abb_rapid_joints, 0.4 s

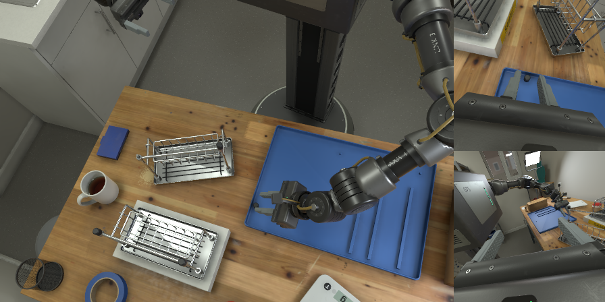R joints 2 56 29 127 -64 52 -111, 343 -291 307, 4 100 -7, 100 -4 -3, 110. L joints 86 39 -114 81 -19 28 -115, 623 165 67, 14 -75 -64, -98 -18 0, 34. Torso joints 808. Camera 844 344 1028, -29 -32 -90, -50 86 -15
T_ROB_R: MoveAbsJ [1.7,56.2,29.2,127.1,-64.5,52.1,-111.0], vmax, fine, tool0;
T_ROB_R: g_MoveTo 110.0;
T_ROB_L: MoveAbsJ [86.3,38.9,-114.1,81.2,-19.3,27.8,-114.7], vmax, fine, tool0;
T_ROB_L: g_MoveTo 33.7;
Set_torso [808.5];

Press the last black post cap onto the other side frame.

T_ROB_R: MoveAbsJ [1.7,56.2,29.2,127.0,-64.5,52.2,-111.1], vmax, fine, tool0;
T_ROB_L: MoveAbsJ [82.9,36.5,-114.1,78.2,-17.6,27.2,-115.7], vmax, fine, tool0;
